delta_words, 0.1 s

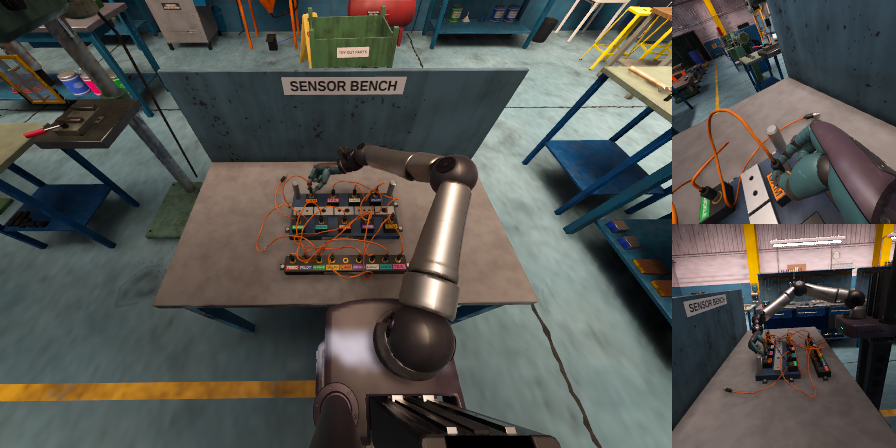R -92 658 584, -52 61 -59, -72 6 70, 2, tips 16 34 124, 16 58 125, 7 45 63, -10 43 56, -22 42 51. Base. Head 0 57. Camera 763, 0 84 54, 100 0 0

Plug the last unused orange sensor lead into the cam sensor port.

R left 2 away 1 tipaway 0 close 2t501515495i502485494m500500500r500500500l500500500 B500500500
